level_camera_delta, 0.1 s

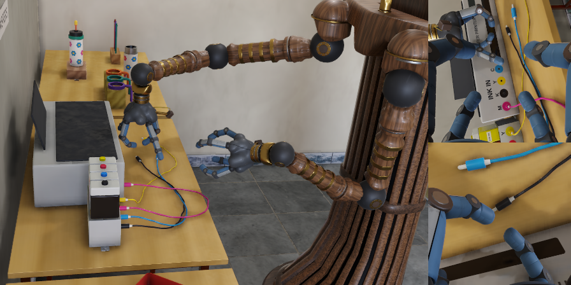R -204 898 1916, 0 100 0, -79 0 -61, 25, tips 0 -23 163, 146 0 158, 0 23 163, -146 0 158. L 54 834 1770, -83 28 48, 53 68 51, 92, tips 0 56 179, 56 0 179, 0 -56 179, -56 0 179. Base. Camera 959, 4 41 91, 100 -9 0

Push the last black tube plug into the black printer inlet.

R499525500500500500501t500500500i500500500m500500500r499500499 L500500500500500500477t500488500i487500500m500512500r512500500 B500500500
